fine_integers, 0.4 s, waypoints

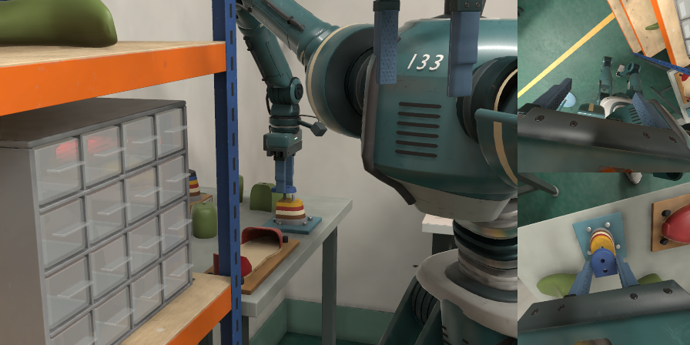R 12 -602 92, 2 0 -100, 67 74 1, 42. L 226 201 399, 0 -1 -100, 0 -100 1, 110. Base. Camera 621 771 460, -36 -91 -22, -93 37 -1
1247,-60214,9170,11200,29210,126,4191,22557,20123,39941,31327,6,-35,11000,0,0,0

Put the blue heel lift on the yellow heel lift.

381,-59345,8796,11207,29232,133,2958,22566,20120,39941,31327,6,-32,11000,1,1,0
